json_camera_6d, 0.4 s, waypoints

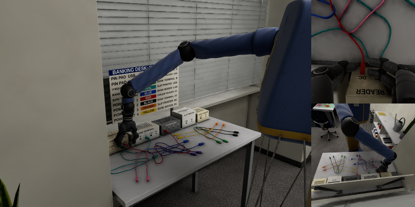R -178 264 1513, -6 94 35, -77 17 -61, 22, tips 0 -23 159, 15 21 160, -15 21 160. Camera 721, -2 -96 -29
{"arm": {"position": [-0.178, 0.264, 1.513], "rotation": [0.631, 0.306, -0.713, -0.774, 0.175, -0.609], "gripper": 0.022, "thumb": [0.000, -0.023, 0.159], "index": [0.015, 0.021, 0.160], "middle": [-0.015, 0.021, 0.160]}}

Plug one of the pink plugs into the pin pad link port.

{"arm": {"position": [-0.151, 0.240, 1.453], "rotation": [0.831, 0.237, -0.504, -0.553, 0.241, -0.798], "gripper": 0.025, "thumb": [0.000, -0.025, 0.159], "index": [0.015, 0.023, 0.160], "middle": [-0.015, 0.023, 0.160]}}
